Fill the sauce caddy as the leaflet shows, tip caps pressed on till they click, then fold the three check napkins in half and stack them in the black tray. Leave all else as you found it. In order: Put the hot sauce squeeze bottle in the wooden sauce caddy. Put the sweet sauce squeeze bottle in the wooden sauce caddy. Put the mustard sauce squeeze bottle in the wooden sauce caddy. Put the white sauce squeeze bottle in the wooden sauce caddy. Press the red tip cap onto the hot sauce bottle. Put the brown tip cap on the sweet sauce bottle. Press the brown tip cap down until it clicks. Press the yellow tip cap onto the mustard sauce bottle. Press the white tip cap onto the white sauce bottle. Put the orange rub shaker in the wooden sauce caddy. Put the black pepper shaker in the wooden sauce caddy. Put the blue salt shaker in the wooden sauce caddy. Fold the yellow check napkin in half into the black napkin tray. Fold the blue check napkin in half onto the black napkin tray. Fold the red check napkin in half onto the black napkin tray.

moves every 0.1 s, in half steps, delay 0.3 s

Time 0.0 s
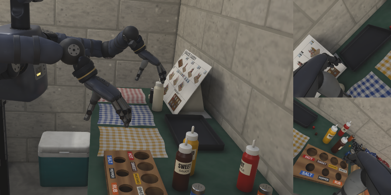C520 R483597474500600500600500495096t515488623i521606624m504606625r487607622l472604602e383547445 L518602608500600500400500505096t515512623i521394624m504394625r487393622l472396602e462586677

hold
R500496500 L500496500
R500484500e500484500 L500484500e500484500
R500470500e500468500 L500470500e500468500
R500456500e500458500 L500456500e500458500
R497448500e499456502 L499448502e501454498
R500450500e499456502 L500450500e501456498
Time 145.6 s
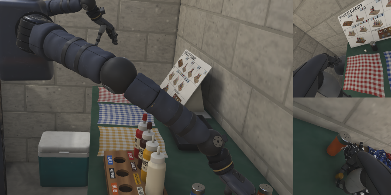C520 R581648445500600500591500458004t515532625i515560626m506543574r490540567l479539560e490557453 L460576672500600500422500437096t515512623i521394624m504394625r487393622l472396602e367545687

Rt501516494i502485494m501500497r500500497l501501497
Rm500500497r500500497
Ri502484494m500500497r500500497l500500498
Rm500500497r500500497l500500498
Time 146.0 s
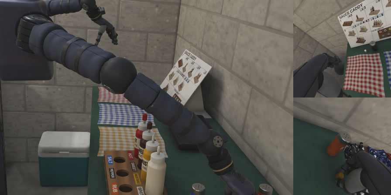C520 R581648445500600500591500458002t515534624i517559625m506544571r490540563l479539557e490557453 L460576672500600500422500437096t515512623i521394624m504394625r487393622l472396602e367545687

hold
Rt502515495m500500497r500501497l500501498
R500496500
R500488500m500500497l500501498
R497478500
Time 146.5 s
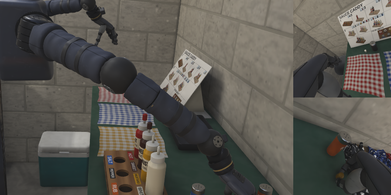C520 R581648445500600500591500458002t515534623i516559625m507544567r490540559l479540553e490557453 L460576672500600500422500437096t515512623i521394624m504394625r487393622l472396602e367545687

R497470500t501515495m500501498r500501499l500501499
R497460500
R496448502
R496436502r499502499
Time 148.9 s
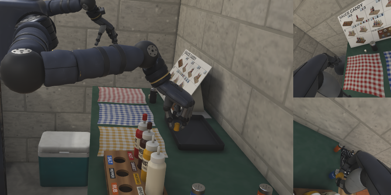C520 R531592463501600500599499484003t515534624i516559625m507545563r490543556l478542551e442550420 L460576672500600500422500437096t515512623i521394624m504394625r487393622l472396602e367545687

R467524512
R475518509
R485512506
R492508504
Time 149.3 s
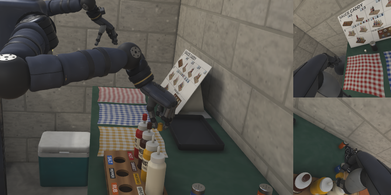C520 R521596467500600500599500487003t515534624i516559625m507545563r490543556l478542551e434553419 L460576672500600500422500437096t515512623i521394624m504394625r487393622l472396602e367545687

hold
hold
hold
R500500500498500496500
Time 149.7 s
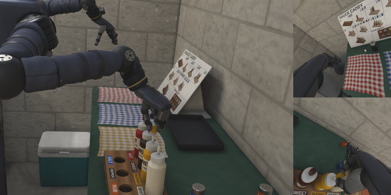C520 R518599468500600500599500487003t515534624i516559625m507545563r490543556l478542551e432554419 L460576672500600500422500437096t515512623i521394624m504394625r487393622l472396602e367545687

R497502500497500495500
R497506500498500496500
R500506500
R500508500
R500508500
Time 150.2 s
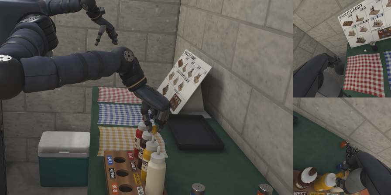C520 R518599468502600499599498487003t515534624i516559625m507545563r490543556l478542551e431554419 L460576672500600500422500437096t515512623i521394624m504394625r487393622l472396602e367545687

R500508500
R500508500
R500508500
R500506500
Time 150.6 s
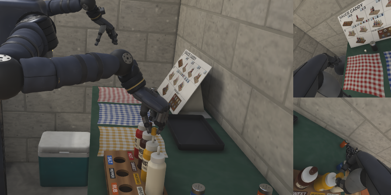C520 R518600468503600498599497487003t515534624i516559625m507545563r490543556l478542551e431554419 L460576672500600500422500437096t515512623i521394624m504394625r487393622l472396602e367545687

R500506500
R500506500
R500506500
hold
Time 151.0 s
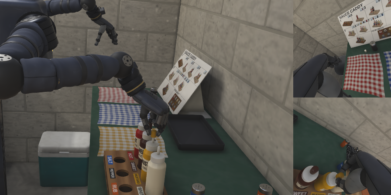C520 R518602468503600499599497487003t515534624i516559625m507545563r490543556l478542551e431554419 L460576672500600500422500437096t515512623i521394624m504394625r487393622l472396602e367545687

R500502500
hold
hold
Rt501519494i503480492
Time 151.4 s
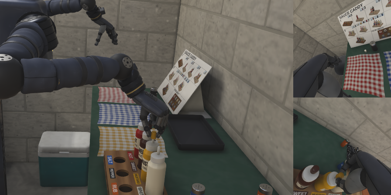C520 R518603468503600498599497487003t515534624i516559625m507545563r490543556l478542551e431554419 L460576672500600500422500437096t515512623i521394624m504394625r487393622l472396602e367545687

Rt503529487i506470485m500500501r500500501
R500502500t504534484i507467482
Rt504534483i507467481
R498504499i507467481m500500499r500500499
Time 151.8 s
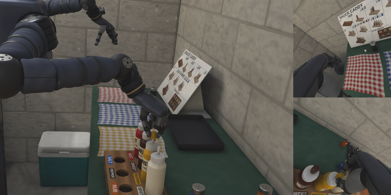C520 R518603468503600499599497487003t515534624i516558625m507545563r490543556l478542551e431553419 L460576672500600500422500437096t515512623i521394624m504394625r487393622l472396602e367545687

R498508499
R500508500
R500510500
R500514497
